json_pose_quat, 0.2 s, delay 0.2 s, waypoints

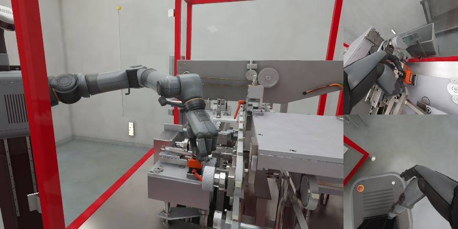R 129 -178 481, -32 65 -69, 65 -38 -66, 96, tips 17 -13 122, 29 106 124, 6 107 125, -18 107 121. L 602 520 1094, -1 1 -100, -100 9 1, 6, tips 14 -30 107, 25 -62 109, 6 -44 68, -13 -40 60. Camera 1084 182 1356, -86 45 -23, 46 89 1
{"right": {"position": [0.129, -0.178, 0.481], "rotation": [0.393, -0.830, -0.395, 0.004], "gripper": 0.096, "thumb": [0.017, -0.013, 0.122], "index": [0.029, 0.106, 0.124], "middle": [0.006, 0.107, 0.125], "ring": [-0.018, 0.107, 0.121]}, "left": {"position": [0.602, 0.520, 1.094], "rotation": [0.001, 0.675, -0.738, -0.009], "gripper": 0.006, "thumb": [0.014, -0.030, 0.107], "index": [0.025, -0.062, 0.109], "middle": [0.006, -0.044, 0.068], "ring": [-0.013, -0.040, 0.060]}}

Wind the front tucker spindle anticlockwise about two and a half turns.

{"right": {"position": [0.129, -0.177, 0.481]}, "left": {"position": [0.598, 0.521, 1.093], "rotation": [0.001, 0.893, -0.450, -0.006], "gripper": 0.000, "thumb": [0.020, -0.048, 0.098], "index": [0.024, -0.043, 0.097], "middle": [0.006, -0.044, 0.065], "ring": [-0.013, -0.041, 0.057]}}
